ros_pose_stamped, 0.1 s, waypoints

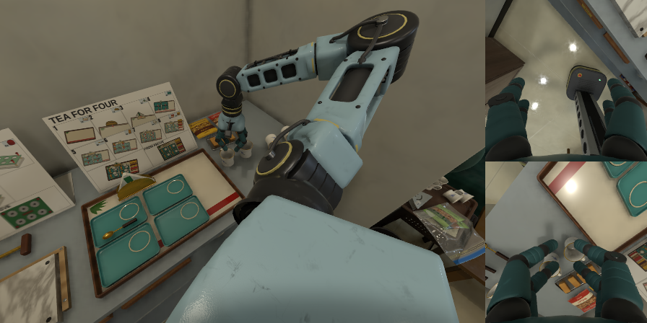R 300 -483 963, 5 2 -100, 94 32 6, 21, tips 19 -19 131, 19 19 131, -19 19 131, -19 -19 131. L 345 327 1033, 0 0 -100, 22 -98 0, 112, tips 19 66 131, 19 -66 131, -19 -66 131, -19 66 131. Base. Head -67 49. Camera 80 -77 1399, 26 -60 -75, -92 -40 0
right_pose: {position: {x: 0.2998, y: -0.4835, z: 0.9625}, orientation: {x: 0.581, y: 0.813, z: 0.025, w: 0.013}}
right_gripper: {position: 0.0214}
right_thumb: {thumb_x: 0.0185, thumb_y: -0.0189, thumb_z: 0.1312}
right_index: {index_x: 0.0186, index_y: 0.0187, index_z: 0.1314}
right_middle: {middle_x: -0.0186, middle_y: 0.0188, middle_z: 0.1308}
right_ring: {ring_x: -0.0186, ring_y: -0.0188, ring_z: 0.1310}
left_pose: {position: {x: 0.3447, y: 0.3270, z: 1.0334}, orientation: {x: -0.994, y: -0.111, z: -0.001, w: 0.001}}
left_gripper: {position: 0.1117}
left_thumb: {thumb_x: 0.0186, thumb_y: 0.0661, thumb_z: 0.1310}
left_index: {index_x: 0.0186, index_y: -0.0661, index_z: 0.1310}
left_middle: {middle_x: -0.0186, middle_y: -0.0661, middle_z: 0.1310}
left_ring: {ring_x: -0.0186, ring_y: 0.0661, ring_z: 0.1310}
base: {forward: 0.0000, left: 0.0000, turn_left: 0.000}
head: {pan: -1.162, tilt: 0.852}

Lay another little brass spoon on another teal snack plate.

right_pose: {position: {x: 0.3015, y: -0.4811, z: 0.9633}, orientation: {x: 0.585, y: 0.811, z: 0.023, w: 0.015}}
right_gripper: {position: 0.0226}
right_thumb: {thumb_x: 0.0185, thumb_y: -0.0191, thumb_z: 0.1312}
right_index: {index_x: 0.0186, index_y: 0.0182, index_z: 0.1313}
right_middle: {middle_x: -0.0186, middle_y: 0.0191, middle_z: 0.1306}
right_ring: {ring_x: -0.0186, ring_y: -0.0187, ring_z: 0.1310}
left_pose: {position: {x: 0.3464, y: 0.3296, z: 1.0319}, orientation: {x: -0.994, y: -0.111, z: 0.000, w: -0.001}}
base: {forward: -0.0133, left: -0.0213, turn_left: 0.002}
head: {pan: -1.151, tilt: 0.852}
